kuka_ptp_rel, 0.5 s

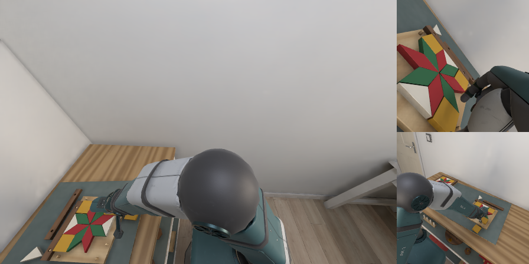R joints -78 22 120 -9 -15, 166 549 71, 20 17 -97, -1 99 17, 37, tips 15 11 124, 15 82 125, 6 43 74. Torso joints 546. Base. Camera 21 178 680, 71 4 -71, 6 -100 0

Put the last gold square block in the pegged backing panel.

PTP_REL {A1 -0.22, A2 -3.43, A3 7.81, A4 4.51, A5 0.81}
GRIP(36.8)
